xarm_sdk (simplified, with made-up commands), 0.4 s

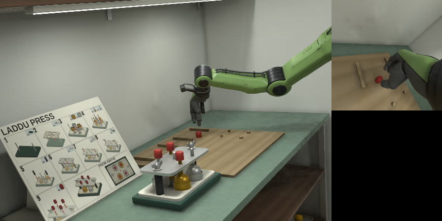R 478 -603 76, 0 0 -100, -24 -97 0, 32, tips 15 23 124, 23 70 125, 6 70 125, -10 40 66. Base. Camera 1257 1056 521, -35 -91 -21, -92 38 -10
arm.set_servo_cartesian([478.4, -603.4, 76.1, -179.8, 0.0, -13.9])
arm.set_gripper_position(285)
arm.move_thumb(15.0, 23.1, 124.3)
arm.move_index(23.4, 70.4, 125.1)
arm.move_middle(6.4, 70.2, 125.1)
arm.move_ring(-9.9, 40.3, 65.9)
base.move(0.0, 0.0, 0.0)

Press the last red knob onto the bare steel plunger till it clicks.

arm.set_servo_cartesian([478.9, -603.3, 34.6, -179.8, 0.0, -10.7])
arm.set_gripper_position(284)
arm.move_thumb(15.2, 22.7, 124.3)
arm.move_index(23.7, 70.1, 125.0)
arm.move_middle(6.4, 69.4, 125.1)
arm.move_ring(-9.9, 40.3, 65.3)
